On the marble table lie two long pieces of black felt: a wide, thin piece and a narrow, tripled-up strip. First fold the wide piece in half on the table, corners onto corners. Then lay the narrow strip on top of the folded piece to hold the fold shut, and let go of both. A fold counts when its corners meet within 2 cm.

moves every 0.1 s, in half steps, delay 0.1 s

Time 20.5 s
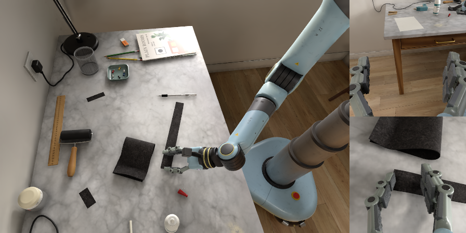C557 R501681316419557515501477597042e594629369 L672648213402520498499505600104e762609281

R502508502506496497490
R502508502502498498495
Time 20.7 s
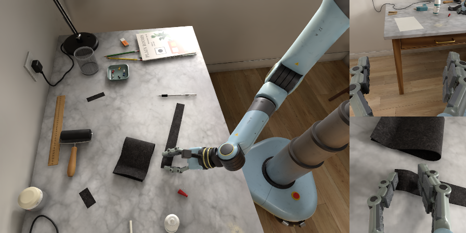C557 R501681316419557515499474597033e594629369 L672648213402520498499505600104e762609281

R500508502
hold
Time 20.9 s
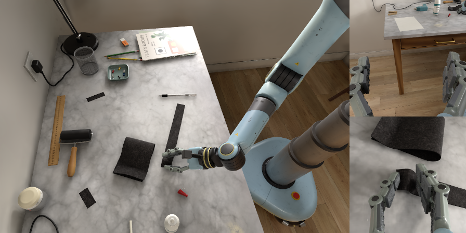C557 R501681316419557514498473596028e594629369 L672648213402520498499505600104e762609281

hold
hold
R500508502504498498490
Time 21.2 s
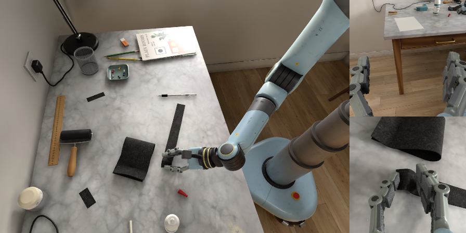C557 R501681316419557515498472596028e594629369 L672648213402520498499505600104e762609281

R500508502512492497490
R500508500514490497500
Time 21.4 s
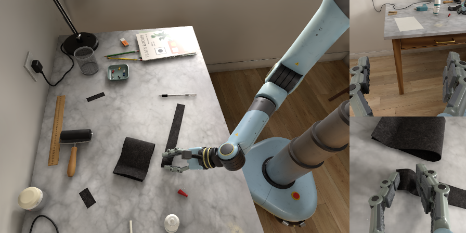C557 R501681316419557515497471596025e594629369 L672648213402520498499505600104e762609281

hold
hold
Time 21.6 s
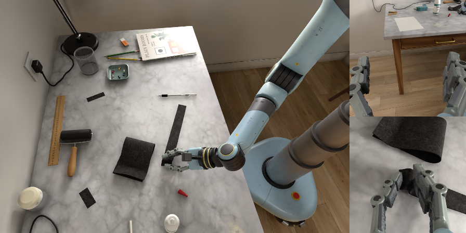C557 R501681316419557515493466594019e594629369 L672648213402520498499505600104e762609281

R502508502500500498500
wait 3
R500508500500500498494
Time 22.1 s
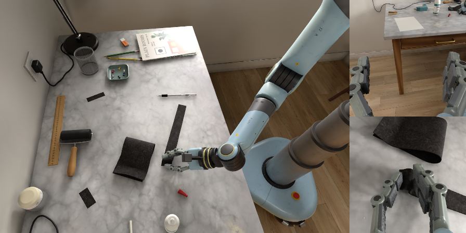C557 R501681316419557515493465594019e594629368 L672648213402520498499505600104e762609281

hold
hold
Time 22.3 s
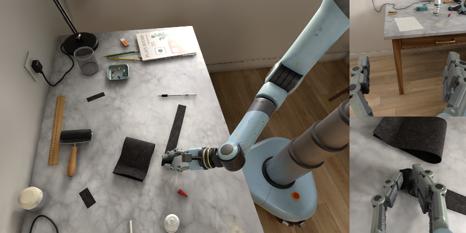C557 R501681316419557515493465593014e594629368 L672648213402520498499505600104e762609281

hold
R502508502
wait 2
R502502502498502498500
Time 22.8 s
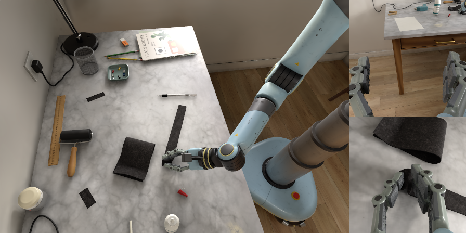C557 R501681316419557515493465593014e594629368 L672648213402520498499505600104e762609281

R502494502496502498500
R500480502494504499500
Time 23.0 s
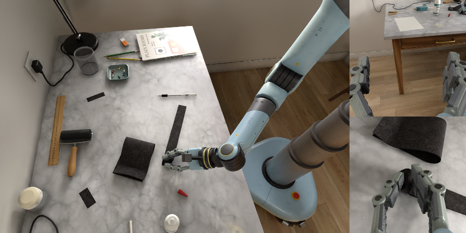C557 R501681316419557515493465594013e594629368 L672648213402520498499505600104e762609281

R498460504492504501500
R499438506488508503500
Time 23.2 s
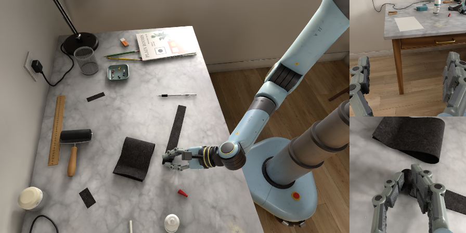C557 R501679316420558515494468594013e594629369 L672648213402520498499505600104e762609281

R497420508486510503500
R495402511484512502500
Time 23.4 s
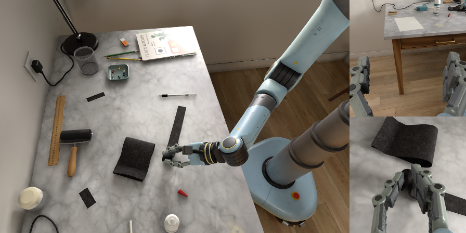C557 R501672317420558515497472596013e595629371 L672648213402520498499505600104e762609280

R493390515484512502500
R492382521484512504500
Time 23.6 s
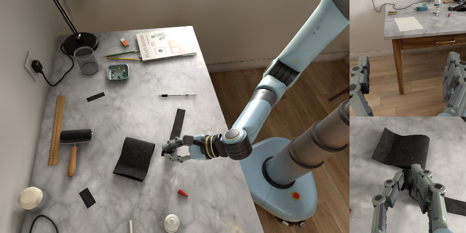C557 R500662318420558515501477597013e594629373 L672648213402520498499505600104e762609281

R488382523486510503500
R487382527488510503500
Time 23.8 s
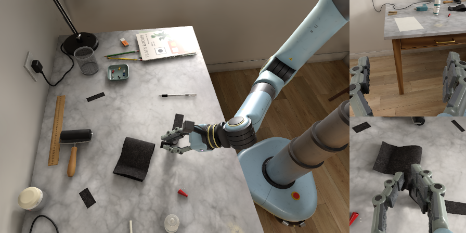C557 R499650320420558514505483598013e591629376 L672648213402520498499505600104e762609281

R483384532488510503500
R480390544486512503500
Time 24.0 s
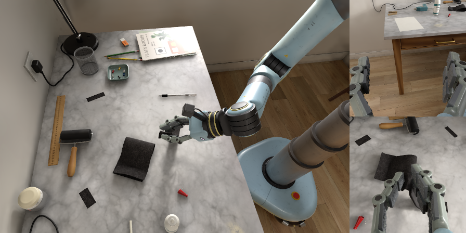C557 R498641322420558514507486599013e587628378 L672648213402520498499505600104e762609281

R477398556486514503500
R475408573488516501500
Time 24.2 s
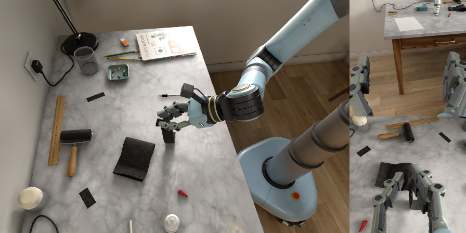C557 R497630326420558514511491599013e580625382 L672648213402520498499505600104e762609281

R472420585490516501500
R457440591492514503500
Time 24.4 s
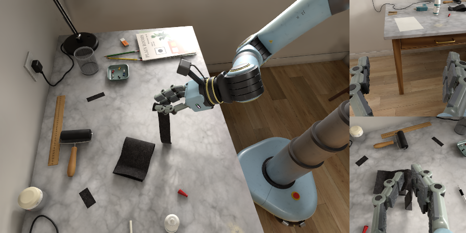C557 R494618335420558516517496598013e571620389 L672648213402520498499505600104e762609281

R439462590494514503500
R423490580496512500500
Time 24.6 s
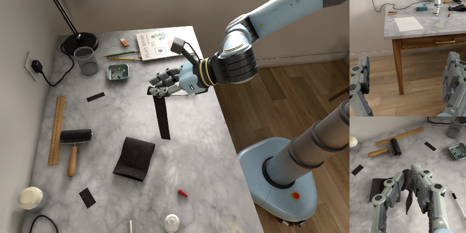C557 R489613344420558518522499598013e561610401 L672648213402520498499505600104e762609280

R420512568498508498500
R433522551
